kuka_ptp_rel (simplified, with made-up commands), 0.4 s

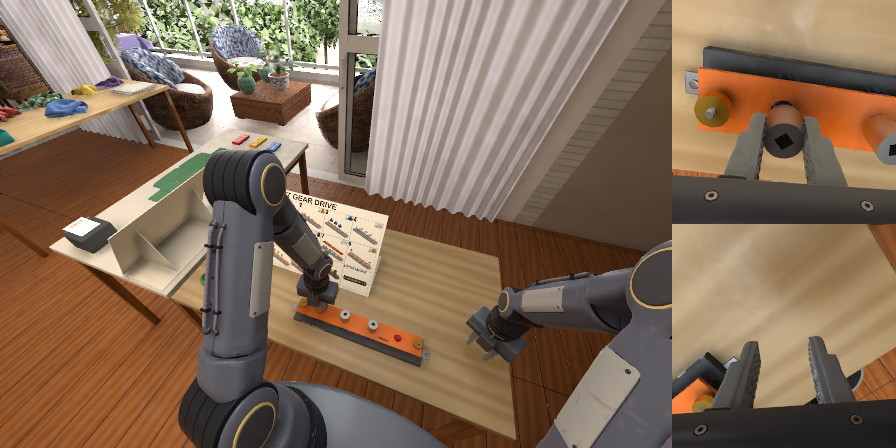R joints -15 37 -26 116 -9 27 37, 402 -239 900, 0 0 -100, -57 -82 0, 37. L joints -9 42 -15 120 -29 20 28, 384 207 861, 0 0 -100, 6 -100 0, 27. Torso joints 580. Base. Camera 49 28 1596, 66 25 -71, 35 -94 0

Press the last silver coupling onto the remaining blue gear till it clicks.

R: PTP_REL {A1 0.01, A2 0.03, A3 0.02, A4 -0.07, A5 0.01, A6 0.06, A7 0.00}
L: PTP_REL {A1 0.09, A2 1.21, A3 -0.26, A4 -0.28, A5 -0.11, A6 -0.97, A7 0.20}
L: GRIP(0.1)
